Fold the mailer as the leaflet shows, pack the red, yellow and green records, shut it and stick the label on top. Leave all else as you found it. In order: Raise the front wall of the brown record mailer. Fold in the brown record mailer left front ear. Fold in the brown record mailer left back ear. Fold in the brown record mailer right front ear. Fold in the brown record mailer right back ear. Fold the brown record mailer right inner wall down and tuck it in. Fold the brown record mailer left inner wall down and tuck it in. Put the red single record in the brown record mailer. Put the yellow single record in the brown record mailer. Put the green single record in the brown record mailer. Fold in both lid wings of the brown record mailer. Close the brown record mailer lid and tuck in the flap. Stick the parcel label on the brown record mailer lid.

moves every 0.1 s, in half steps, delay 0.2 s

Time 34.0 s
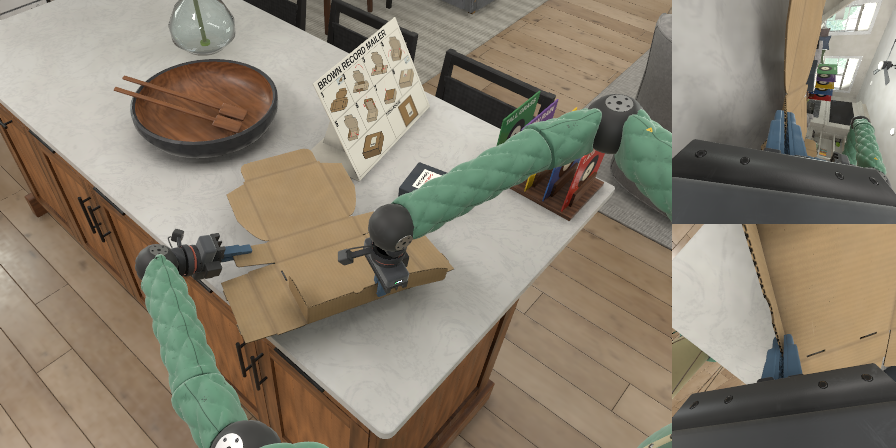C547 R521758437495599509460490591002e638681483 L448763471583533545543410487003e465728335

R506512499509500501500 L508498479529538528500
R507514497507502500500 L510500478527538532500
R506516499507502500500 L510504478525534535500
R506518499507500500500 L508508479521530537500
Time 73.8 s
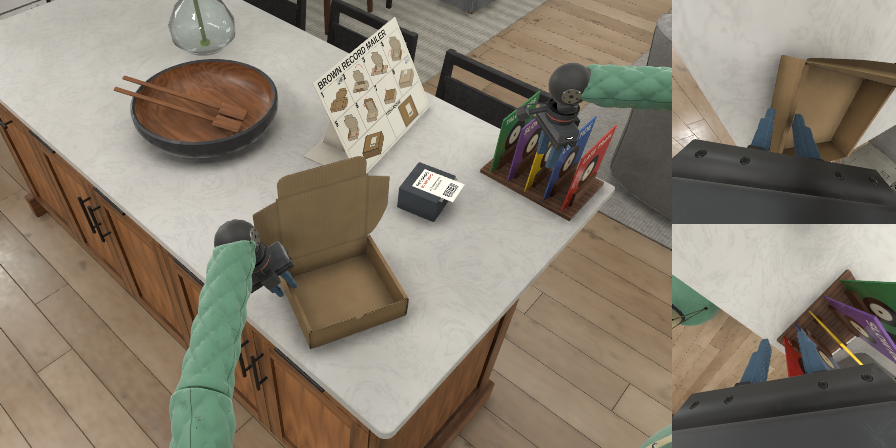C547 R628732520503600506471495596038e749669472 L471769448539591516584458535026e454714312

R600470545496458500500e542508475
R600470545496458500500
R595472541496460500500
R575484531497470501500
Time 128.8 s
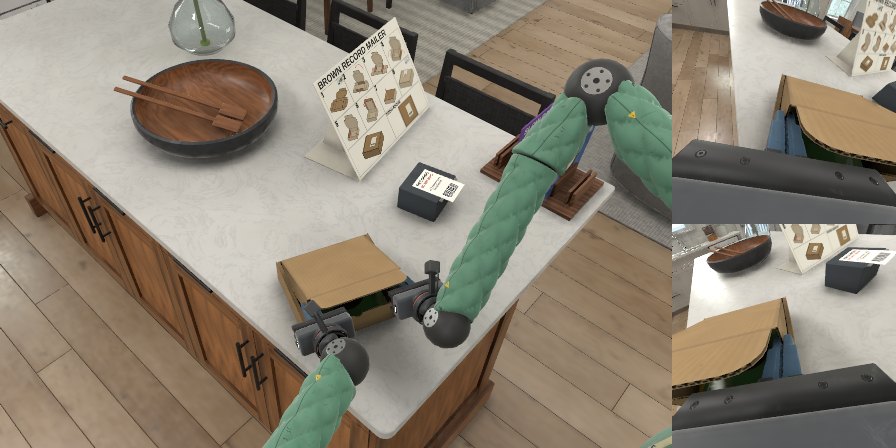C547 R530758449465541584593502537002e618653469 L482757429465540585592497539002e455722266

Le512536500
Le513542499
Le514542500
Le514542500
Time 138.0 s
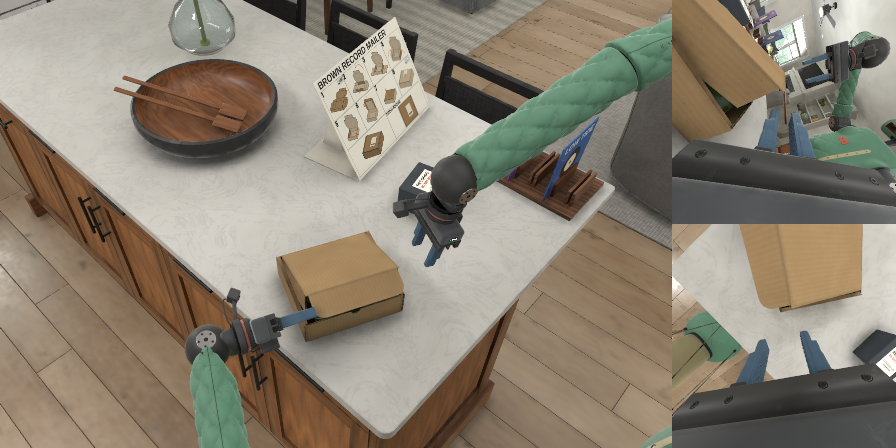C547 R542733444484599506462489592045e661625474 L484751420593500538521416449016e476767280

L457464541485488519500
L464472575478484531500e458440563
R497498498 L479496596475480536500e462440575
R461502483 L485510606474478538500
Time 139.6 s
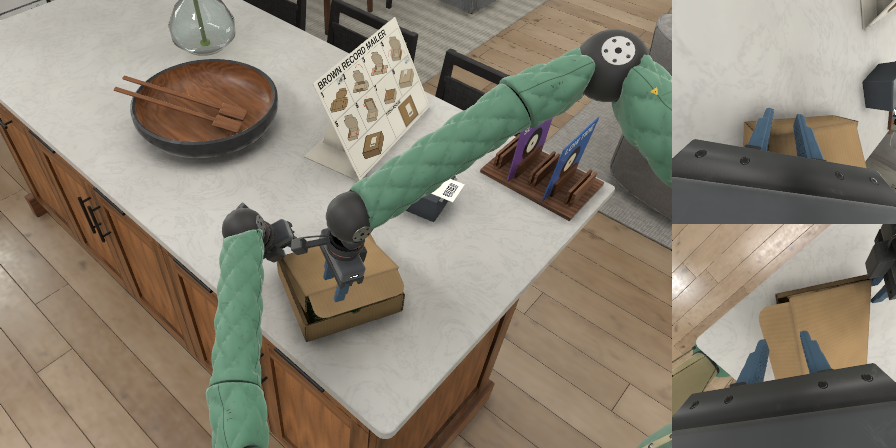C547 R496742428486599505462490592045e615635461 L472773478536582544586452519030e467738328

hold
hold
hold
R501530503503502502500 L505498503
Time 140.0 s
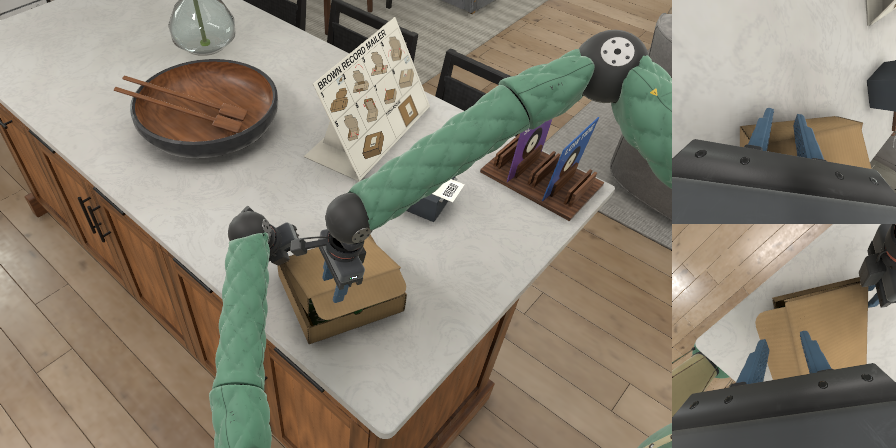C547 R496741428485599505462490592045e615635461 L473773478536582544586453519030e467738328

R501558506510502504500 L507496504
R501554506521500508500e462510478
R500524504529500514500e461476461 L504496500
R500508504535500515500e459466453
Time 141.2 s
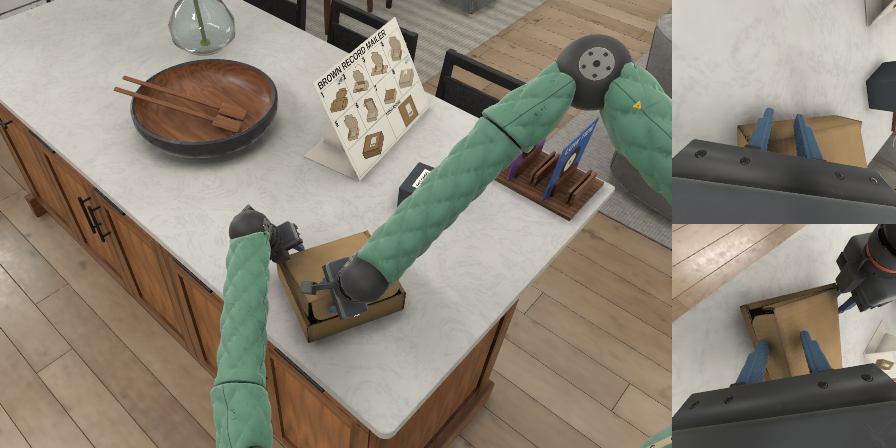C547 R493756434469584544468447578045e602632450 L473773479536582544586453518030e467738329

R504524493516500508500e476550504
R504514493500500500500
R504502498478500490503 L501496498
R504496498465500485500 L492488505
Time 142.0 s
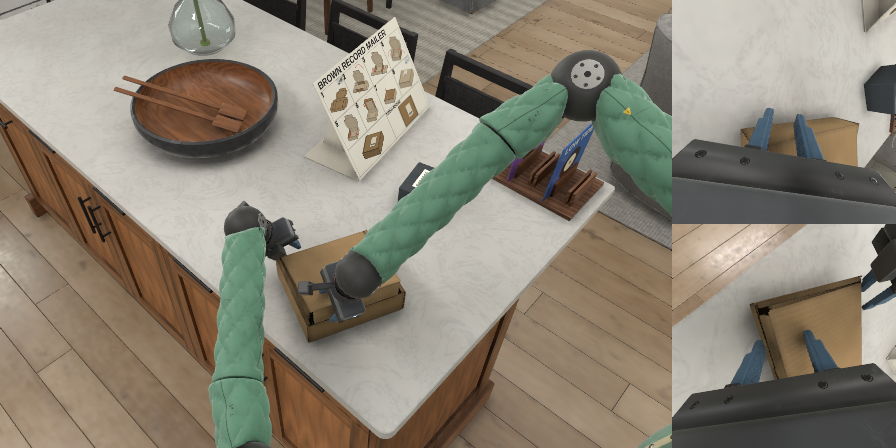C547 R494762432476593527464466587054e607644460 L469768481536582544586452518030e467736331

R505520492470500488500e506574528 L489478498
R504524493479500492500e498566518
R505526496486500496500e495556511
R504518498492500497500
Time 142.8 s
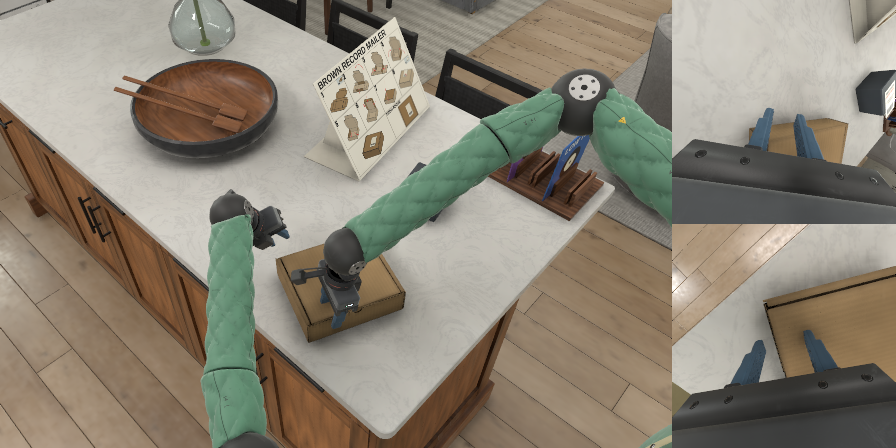C547 R495767430485599505463490592054e610656465 L465763481536582544586452518030e466733332

R525484513501498503500 L507470467485498505470
R547460530506494506482 L513446430471498508500
R568456553512490510500e568466531 L523434404459496512500
R580472565517488513500e571470531 L534444398455494512500
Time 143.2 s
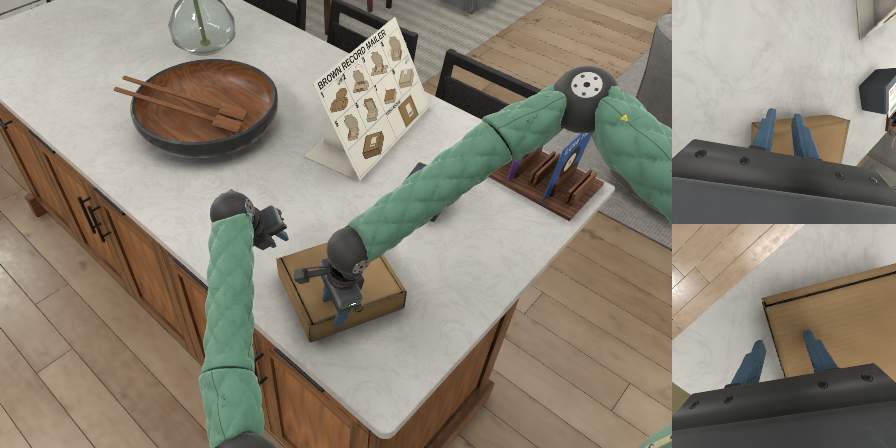C547 R498764434483598507461487591054e616652468 L465758474533587536587457524002e463729329

R587484576521486516500e578476533 L529456414460494510500
R584490580522486514500e581484533 L519472444472498506500
R581494582522488514500e582490531 L508488472483500504500
R580496579522488514500e592502535 L502496489
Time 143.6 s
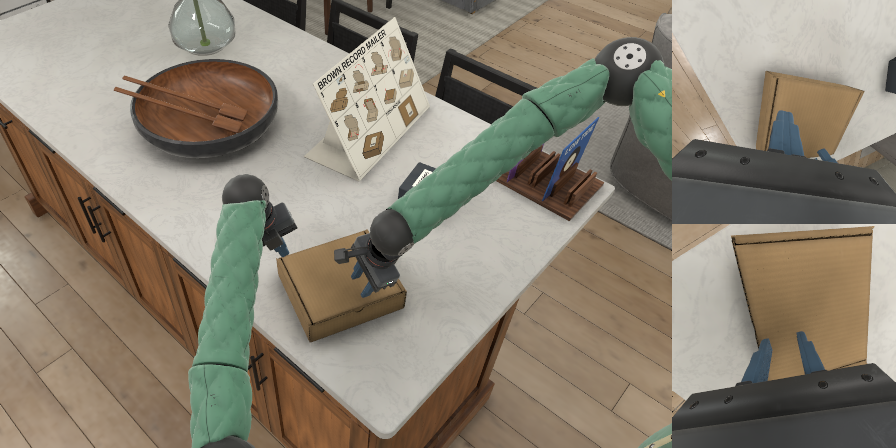C547 R515760448472594519455470584036e634643474 L470750457526596513589471536000e459720325

R583492579522486514500e610536546
R582490576522486514500e616548545
R584492577521488516500e613536534
R584490577523488517500e606526523
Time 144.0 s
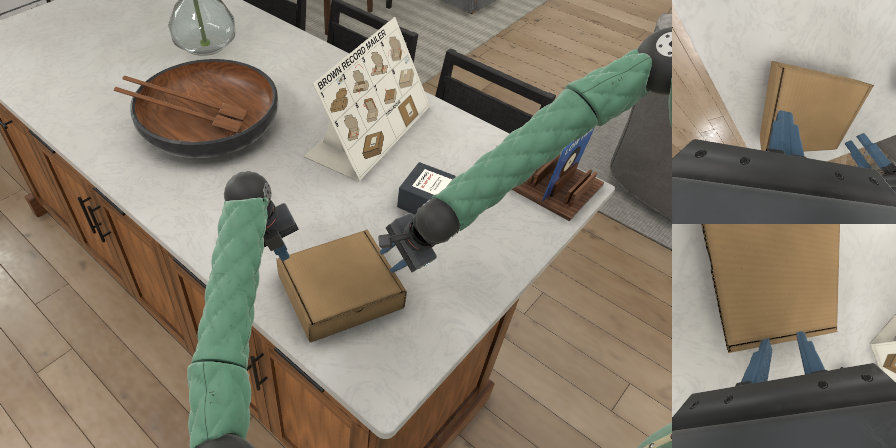C547 R532759465460587530451453573036e658646482 L470750456525596510589473537000e459719325

R584490577524488515500e609528519
R579490577522486514500e607534514
R581492578521486516500e615538509
R582492576521488516500e618544504
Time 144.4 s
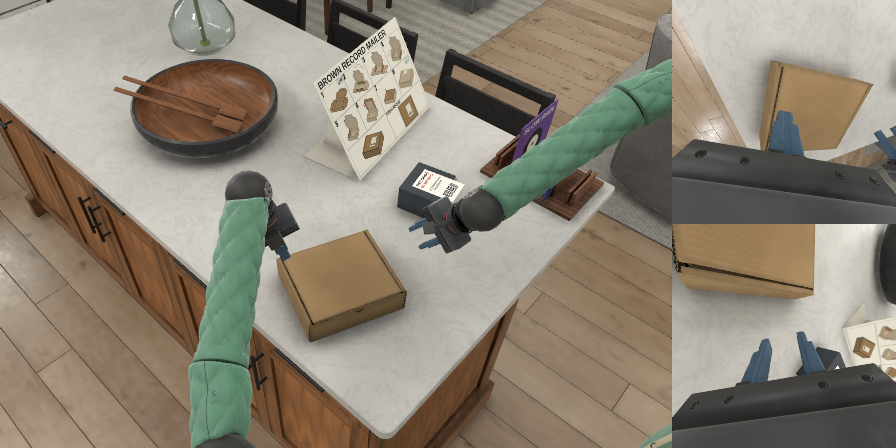C547 R549757481448576539451436559036e684651486 L470749456525596511589473537000e459719325

R584490577523488517500e620548498
R582490576524486515500
R582490576522486514500e627570486
R580490575521486516500e634600479
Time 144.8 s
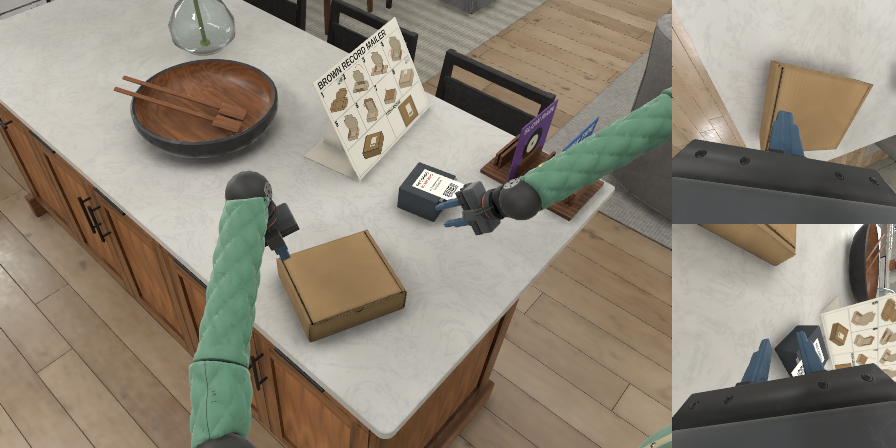C547 R566756497436563544454423544036e711659485 L470750456525596510589473537000e459719325

R577496577521488516500e619600474
R570502580521488516500
R533510559514492511500
R498520532
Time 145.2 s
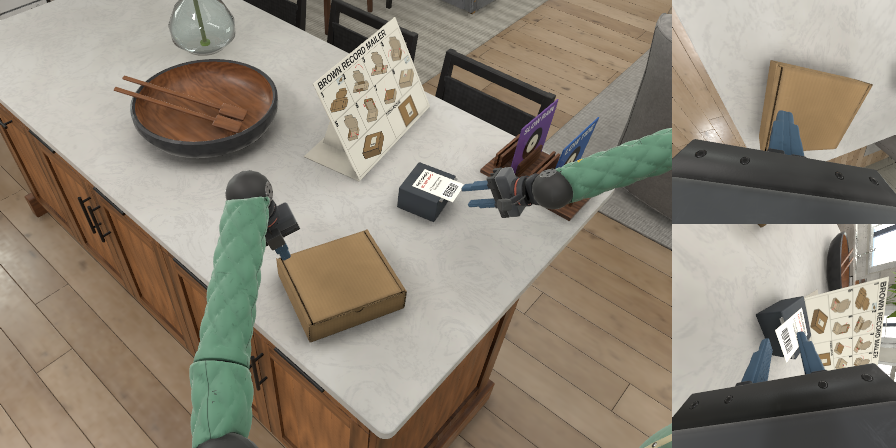C547 R581755513426550546458413527036e738676478 L471749456525596510589473537000e459719325

R483514508
R490504501
hold
hold
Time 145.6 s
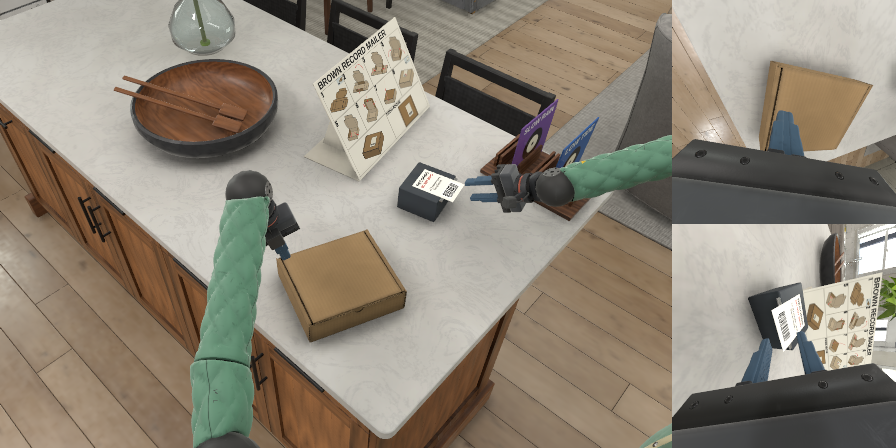C547 R581759518425547546460412525036e738681478 L470750457525596510589473537000e459719325

hold
hold
R498496496 L498498496
R494494494 L494498494
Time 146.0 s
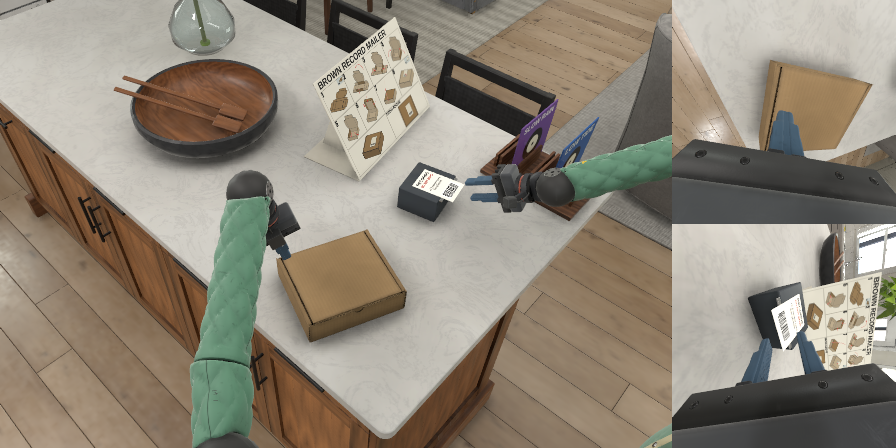C547 R582758518425547546460412525036e738681478 L471749456525596510589473537000e459719325

hold
L499498494
hold
hold
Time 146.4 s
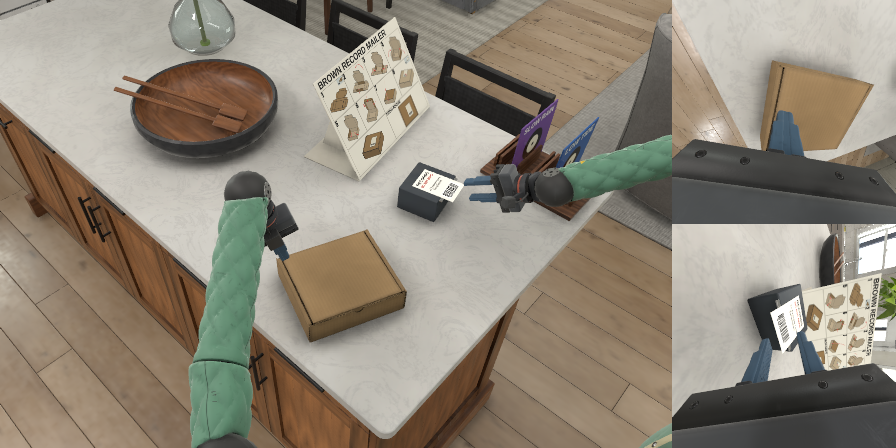C547 R581758518425547546460412525036e738680479 L470750456525596510589473537000e459719325

R487508509
R473520521501498498500
R468522520
R473514513
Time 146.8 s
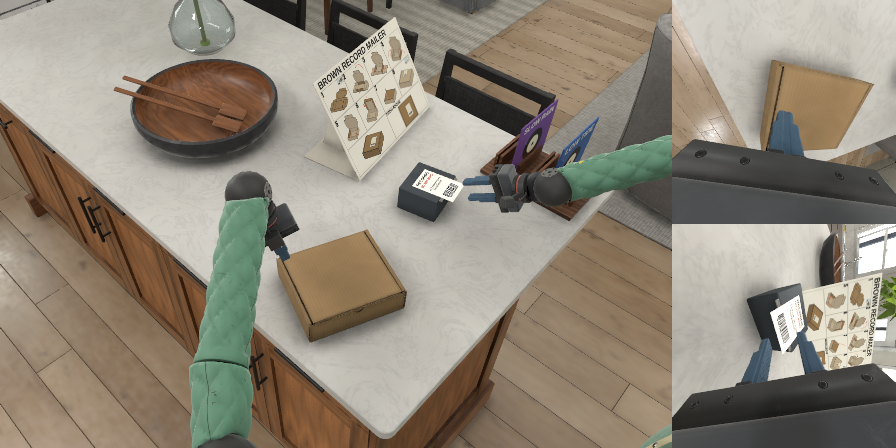C547 R578760520425547546460412525036e734681480 L470749456525596510589473537000e459719325

R479510510
R481506507
R488504504
hold
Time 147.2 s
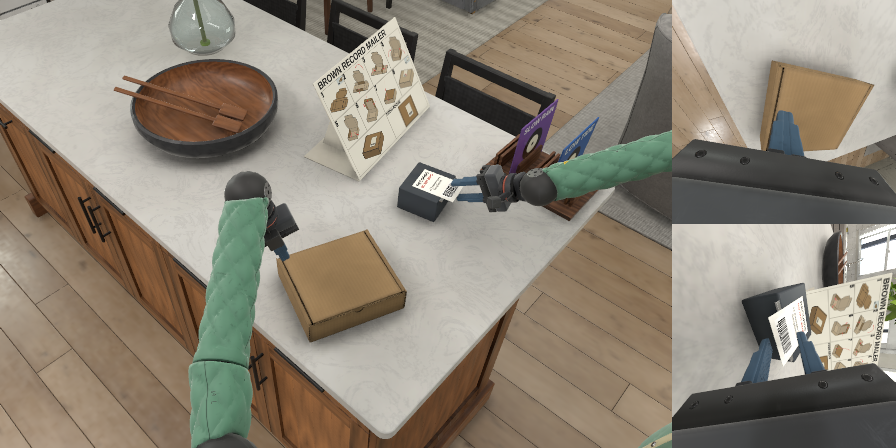C547 R573764523425547546459412524036e729683482 L470750456525596510589473537000e459719325

hold
R501496498500500500473
hold
hold
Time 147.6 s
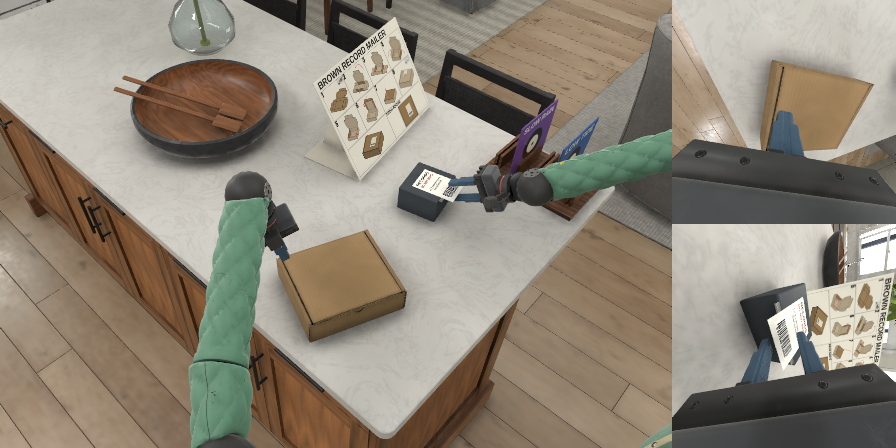C547 R573764524425547546459412524030e728684482 L470750456525596510589473537000e459719325

R500496496
R500496496502500501492
R499492497
R503500495
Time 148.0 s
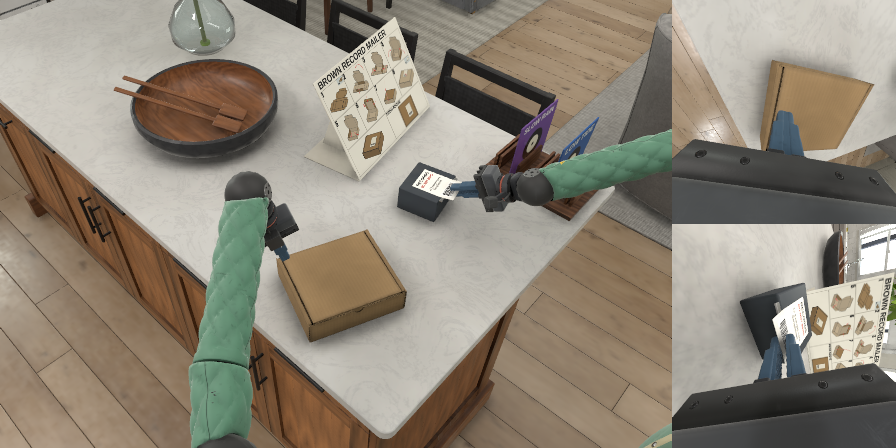C547 R572762524424546546460411523000e729684482 L470749456525596510589473537000e459719325

R499482497e477474507 Le506506516
R496464500
R492448502
R486448500
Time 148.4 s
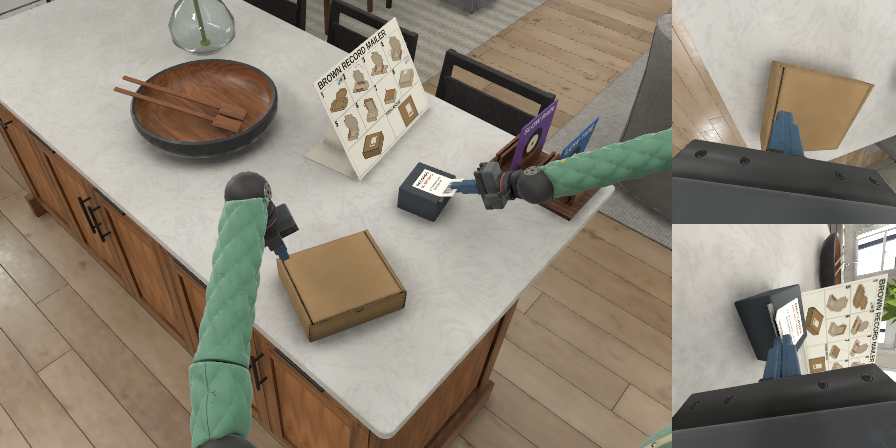C547 R572759524424546546460411524000e729680482 L470750456525596510589473537000e459720325

R469446478500506500500
R454450454500512500500
R439470432500516500500e419494522
R430486424502518501500e406504525
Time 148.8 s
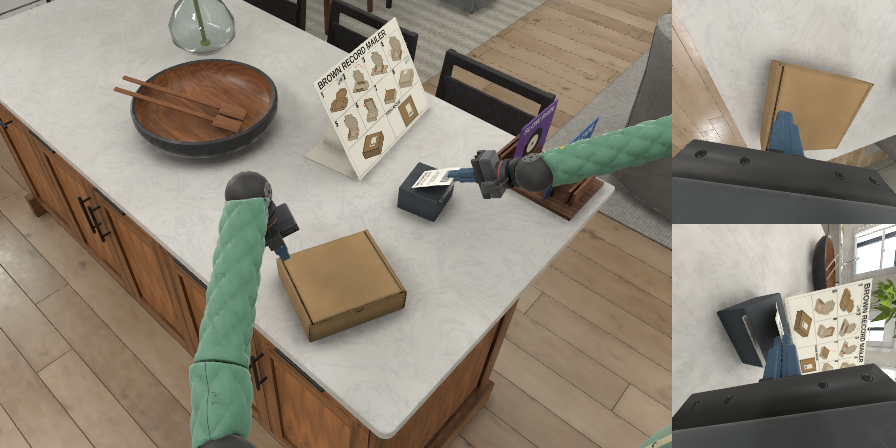C547 R566749520426547549461412526000e724674483 L470749456525596510589473537000e459720325

R427496418502518501500e394514525
R426496415503520502500e379520523
R427496413503520502500e374518519
R429498417502520501500e373518514
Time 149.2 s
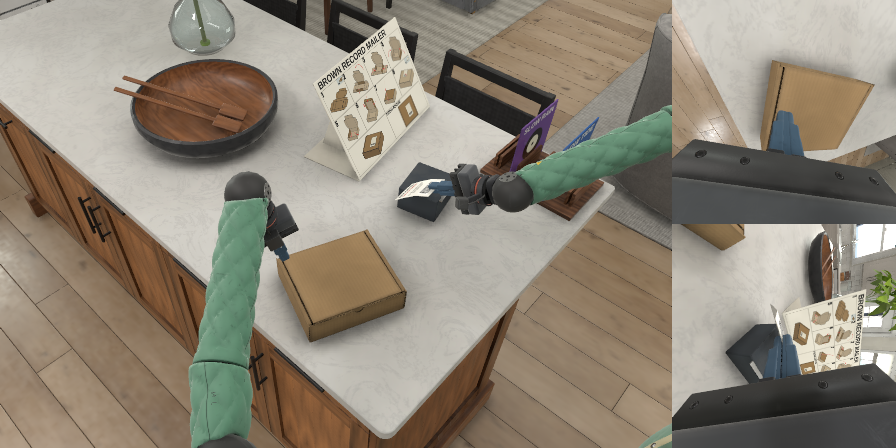C547 R551748504433545559465411530000e705675488 L470750456525596510589473537000e459720325

R429498414502520501500e363516507
R428498416502520501500e360520501
R428496416503520502500e361524495
R429500417502520501500e361524487
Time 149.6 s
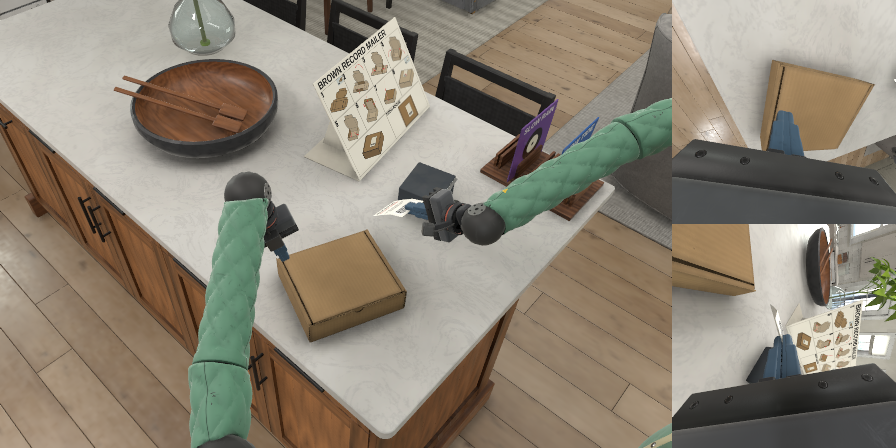C547 R536748488441544568471410533000e679678490 L470750456525596510589473537000e459719325

R431498418502520501500e361528480
R431496418502520501500e362530474
R432498417503520502500e363530465
R432502417503520502500e366536457
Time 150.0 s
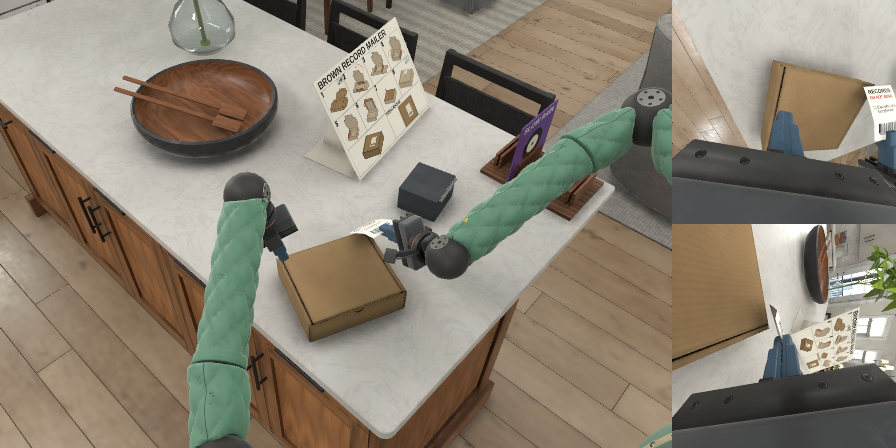C547 R519748469453543577477409536000e652682486 L469750456525596510589473537000e459718324

R431498418502520501500e370532451
R435500420501518503500e380534447
R455512440502514501500e413532459 L506498499
R477512469502508501500 Le505498515
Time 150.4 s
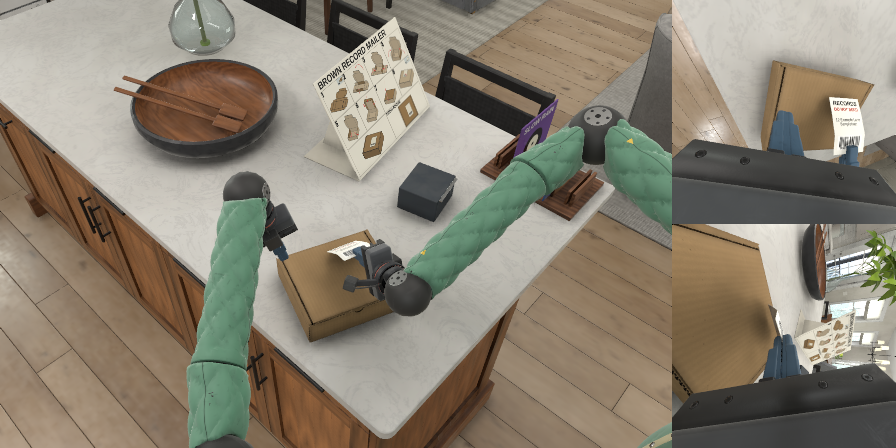C547 R505749454462541583482409537000e625688477 L469750456525596510589473537000e459720325

R493508488e478522486
Re493514496
hold
hold
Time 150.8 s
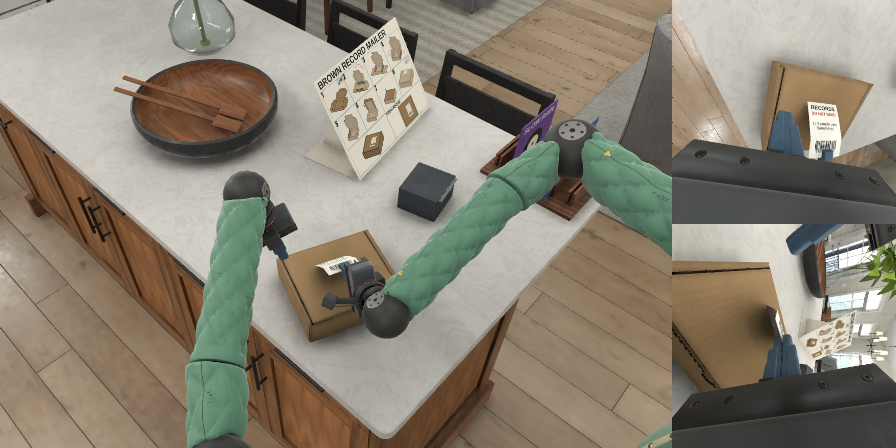C547 R502751450465541584484409537000e619690474 L470749456525596511589473537000e459718325

hold
hold
R504498500
R506498502
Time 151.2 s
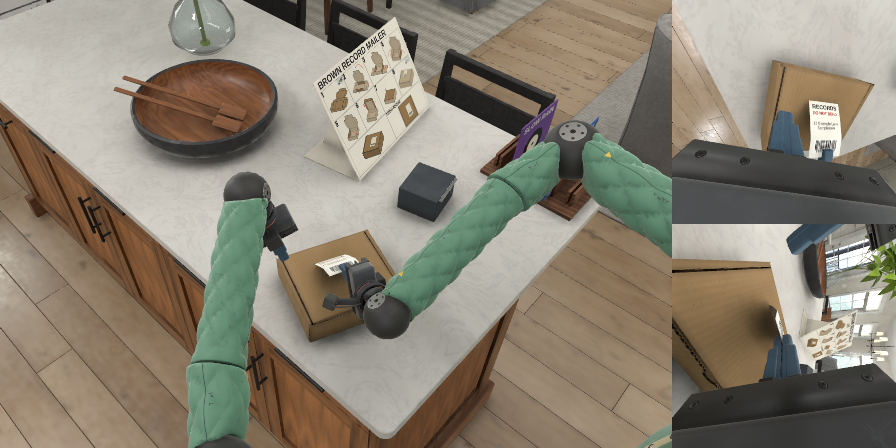C547 R502751450465541584484409537000e619690474 L469750455525596510589473537000e459719325

hold
hold
hold
hold
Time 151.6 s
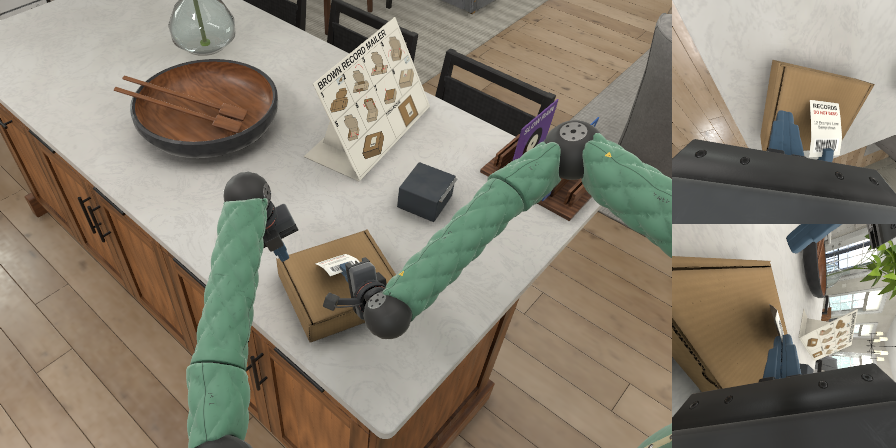C547 R502751450465541584484409537000e619690474 L470750456525596510589473537000e459719325

R509508501 L544506516
R514520504500498500500 L585514535
R514526504 L607520544500500500500e529522559
R509526501 L601522543e528520556
R504528493 L586544533e529530547
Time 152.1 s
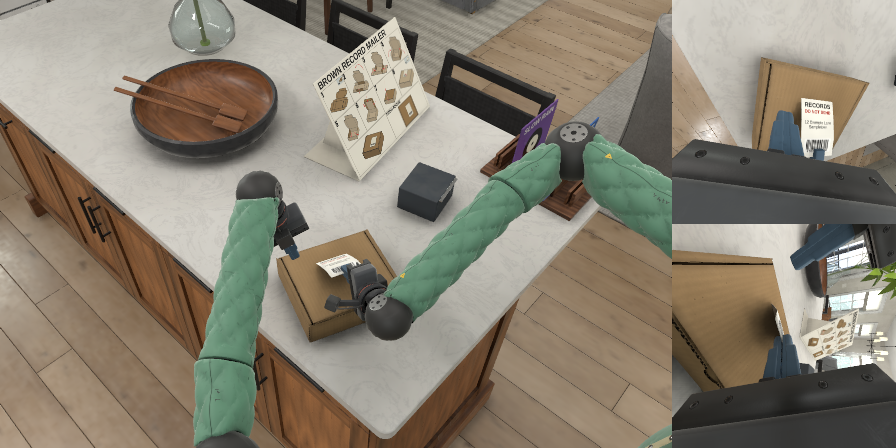C547 R503754451464541584484409537000e620692475 L480752460525596510589473537000e462722331

R505528489 L562564523e528540534
R504526490 L530554509
R505526492 L512536503
R505516496 L503528499
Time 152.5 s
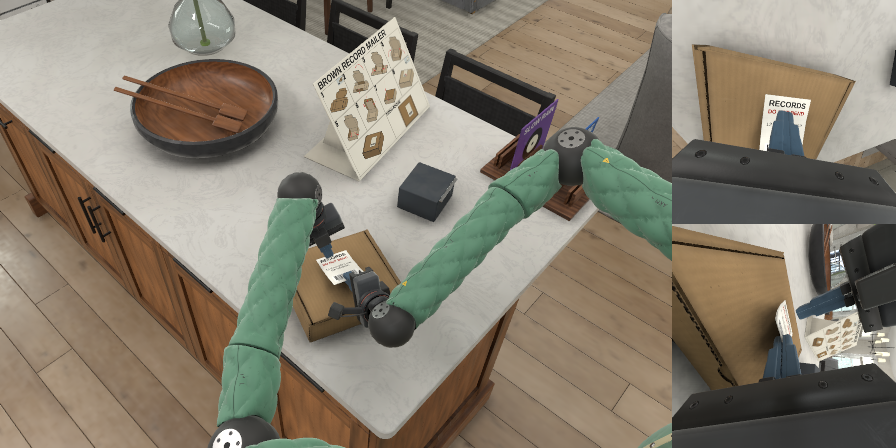C547 R504761450464541584484409537000e619696474 L495762466525596510589473537000e466728336

R504502498500500500513 L503526499
R504494498 L504524500
R504490498
hold
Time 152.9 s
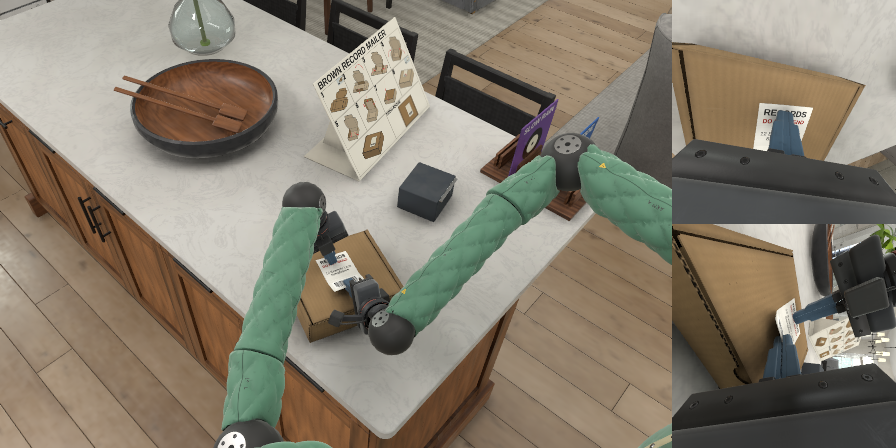C547 R504764449464540584484408537003e619697473 L496766466525596511589472537000e466729336

R506498494
R511498483
R515500472
R520498458e488508492
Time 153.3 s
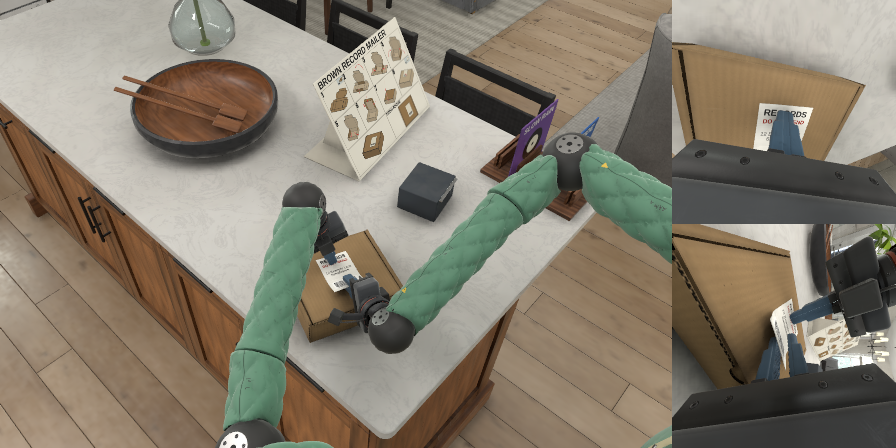C547 R504762449464540584484408537012e619697473 L496766466526596511589472537000e467729336

R526490448e487506491 L504520500
R530470434e487494494 L504510500
R532448431e484486492 L506496499
R531432432e482480491 L509486489
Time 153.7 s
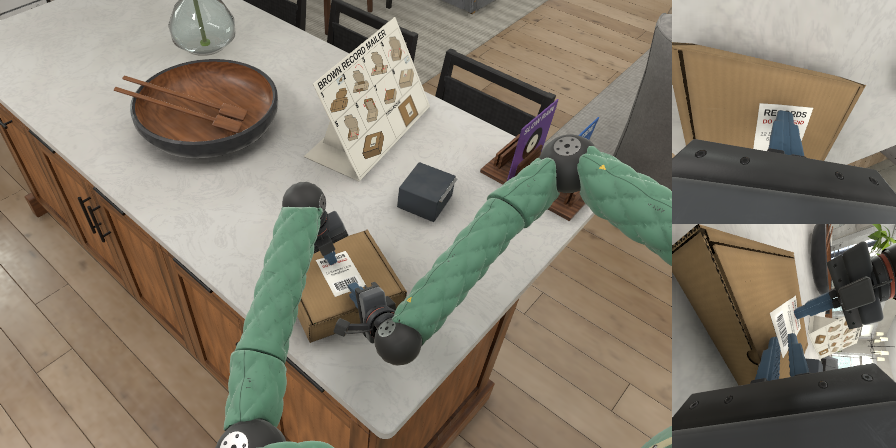C547 R508762440464540584484408537013e617697472 L496766466526596510589472537000e467729336

R528430442e485478493 L515480476
R519450462 L523486456
R510476485 L525498445
L519520462
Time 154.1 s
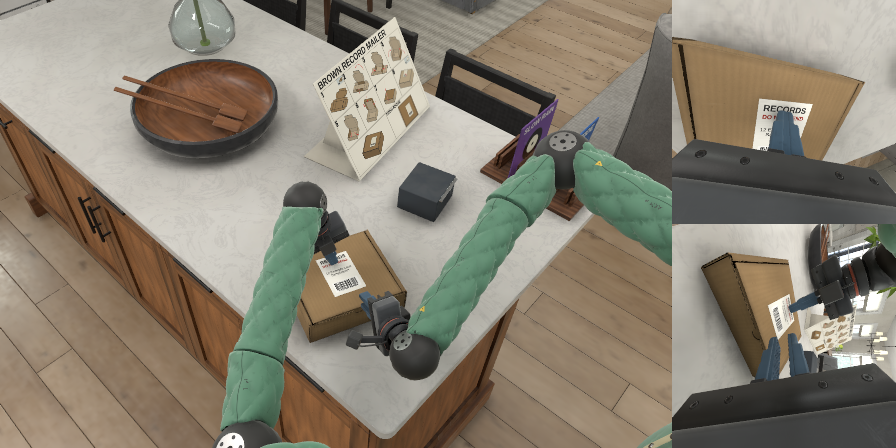C547 R514749427464541584483409537013e614692471 L498764462525596511589472537000e465729332

L509534487
L504526500
L504526500
hold
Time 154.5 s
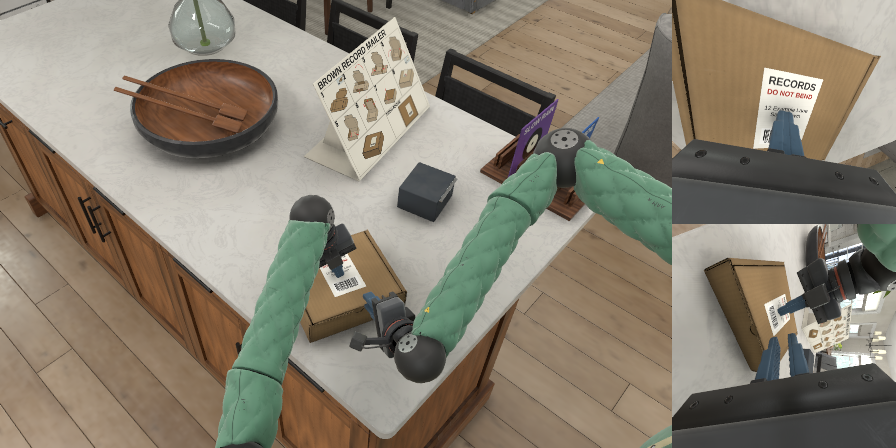C547 R514748426464541584484409537013e614692471 L500766457525596512589472537000e464731328

L504522500
L504510500
L506496499e500494507
L508488491e497492501
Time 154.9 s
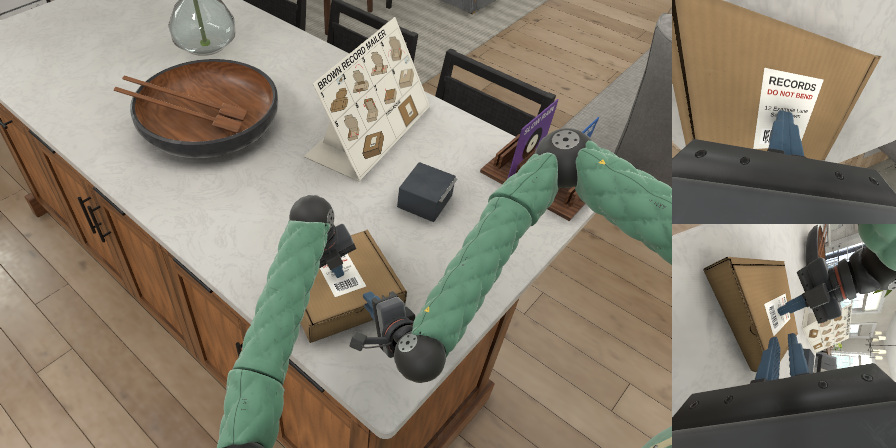C547 R514748426464541584483409537013e614693471 L500766457525596511589472537000e464731328

L514482478
L521486459
L525496450
L518518464
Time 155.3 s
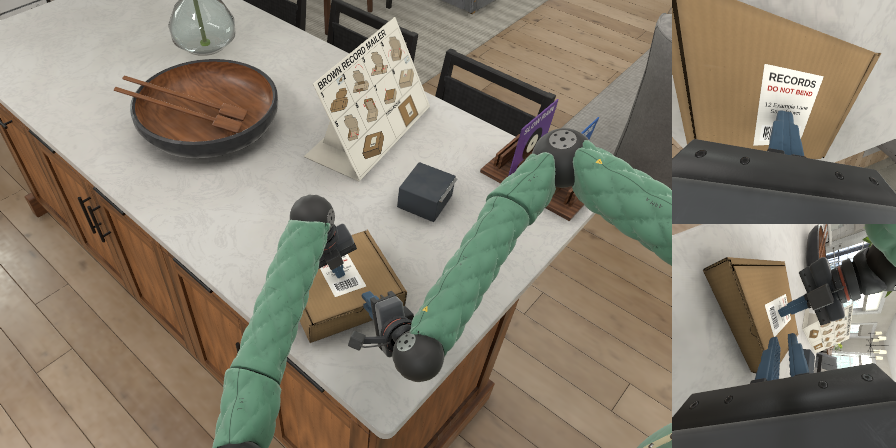C547 R514749427464541584483409537013e613692471 L501764454526596511589472537000e462730324

L509534487
L504528500
L503526502
hold
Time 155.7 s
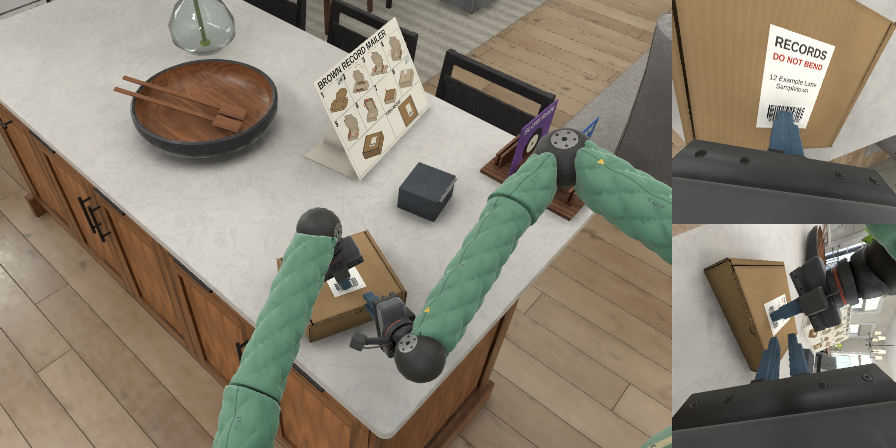C547 R514748426464541584484409537013e614692471 L503766448525596512589472537000e462731321

hold
hold
hold
hold
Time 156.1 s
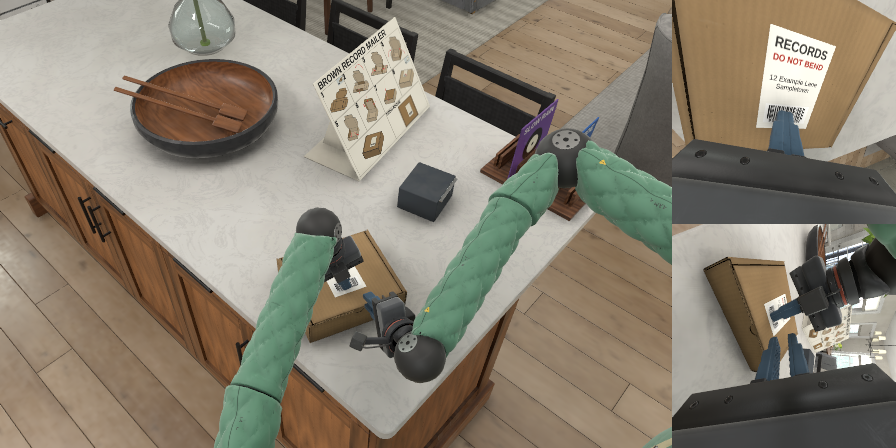C547 R514748426464541584483409537013e614693471 L503766448526596511589472537000e462731321

hold
hold
R503498502
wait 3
R533480507499500502540 L493486493500498500540
R563464516499500502540 L479446484500498500540
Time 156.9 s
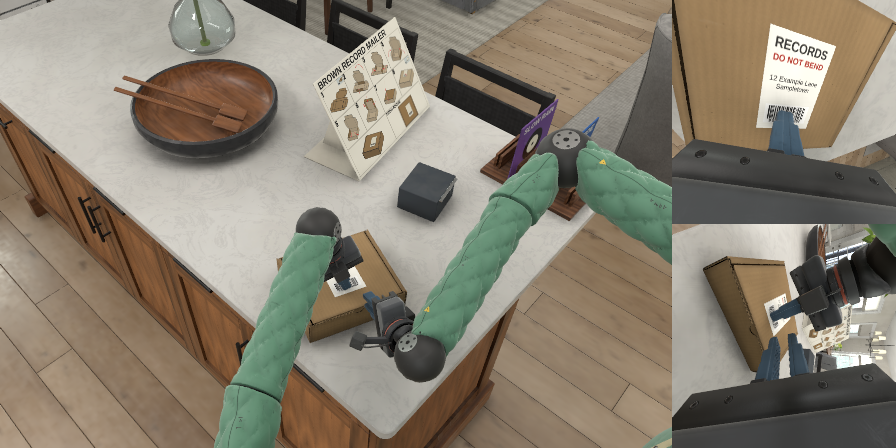C547 R514748427464541584483409537013e614693471 L503766448526596511589472537000e462731321

R581454521500500500540e563470535 L461418473502500501540
R584452518502500501540e564470534 L448412460501502503540
R583452515502500501534e563472531 L434418451499500502540e489478484
R579456517e566476530 L431424452500500500540e481462467
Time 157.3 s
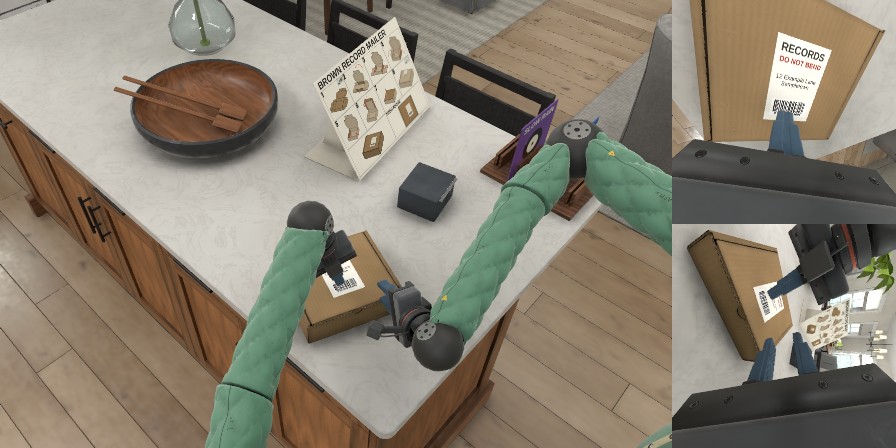C547 R526742430464541584484409538047e626687477 L497756445526596511588472538000e458725315

R571462519e565480525 L432432454501500498540
R565464520e562482523 L428432457500500500540
R552472514e549486517 L448448467498500499524e492476483
R539480510500502500500 L468462480
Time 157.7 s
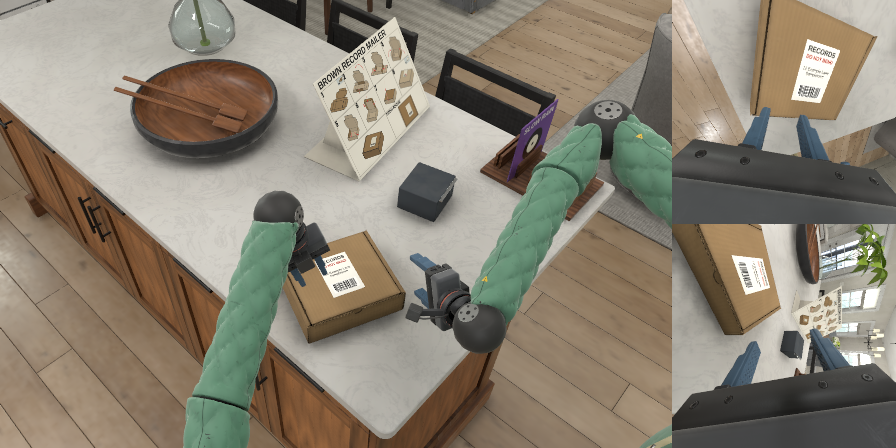C547 R541734434463540584484409537070e640682483 L482740435526596512588472537057e454716305

R523494505 L484484488
L495488497
R504498498
hold
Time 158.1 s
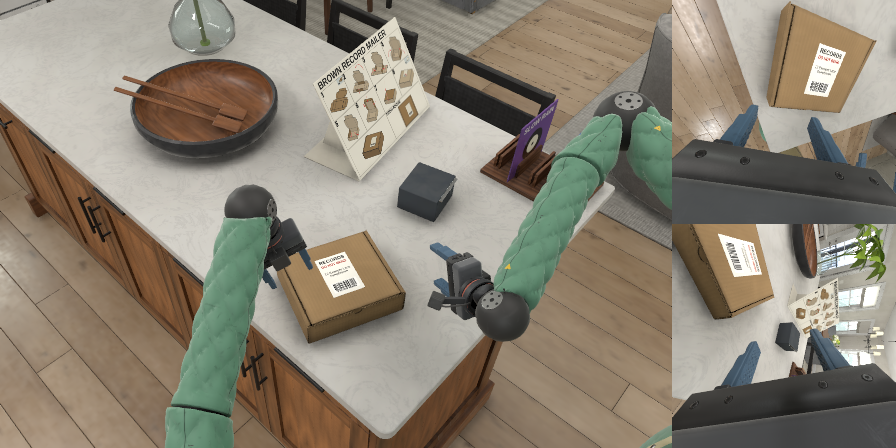C547 R548730436464541584484409537070e644680484 L475734431526596511588472538070e453714303

hold
hold
L507496500
R504498498 L508496503
L508496503
